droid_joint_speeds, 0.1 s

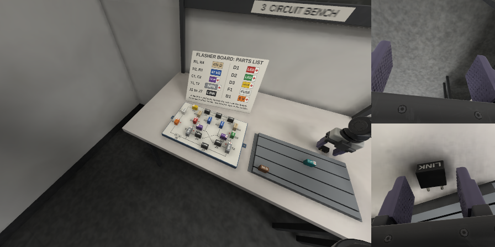R joints 67 111 -93 84 101 -67 -143, 189 -770 11, 0 0 -100, -92 -40 0, 55. L joints 116 62 -100 85 101 -104 64, 526 452 263, 0 0 -100, 64 -77 0, 94. Torso joints 231. Base. Head -25 52. Camera 228 -32 553, 56 -26 -79, -42 -91 0

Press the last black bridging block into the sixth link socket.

[-0.01, -0.05, -0.11, -0.04, 0.03, 0.12, -0.01, 0.50, 0.00, 0.00, 0.00, 0.01, 0.00, 0.00, 0.00, 0.00, 0.000, 0.000, 0.000, 0.00, 0.00, 0.00]
